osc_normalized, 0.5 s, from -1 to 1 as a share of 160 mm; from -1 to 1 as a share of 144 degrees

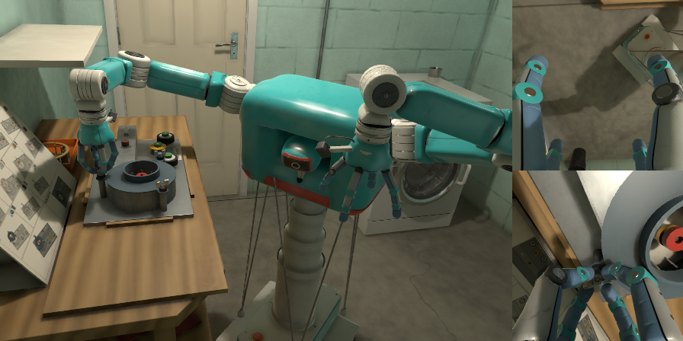R 509 -362 110, 1 0 -100, 36 93 1, 16, tips 0 -15 123, 15 0 123, 0 15 123, -16 0 124. L 394 262 209, 0 0 -100, 0 -100 0, 126, tips 0 73 123, 73 0 123, 0 -73 123, -73 0 123. Base. Camera 1054 435 603, -75 -46 -47, -55 83 6

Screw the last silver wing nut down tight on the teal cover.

[0.001, -0.002, 0.001, 0.000, 0.000, -0.056, 0.73, 0.000, -0.015, 0.000, 0.008, 0.000, 0.000, 0.000, 0.018, 0.001, -0.007, 0.000, -0.005, 0.000, 0.000, 0.000, 0.000, 0.000, 0.000, -1.00, 0.000, 0.000, 0.000, 0.000, 0.000, 0.000, 0.000, 0.000, 0.000, 0.000, 0.000, 0.000, 0.000, 0.000, 0.000]
